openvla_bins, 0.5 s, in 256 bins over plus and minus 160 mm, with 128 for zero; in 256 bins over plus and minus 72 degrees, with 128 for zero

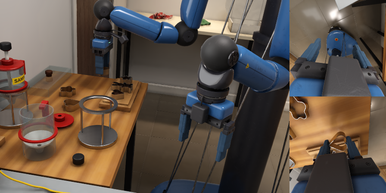R -165 -108 1190, -8 90 42, 24 -40 89, 49. L 134 113 721, -8 90 42, -72 -34 60, 94. Base. Camera 507, 8 -90 -42

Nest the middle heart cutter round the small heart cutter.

155 152 76 135 56 95 118 128 128 128 128 128 128 255 128 128 128
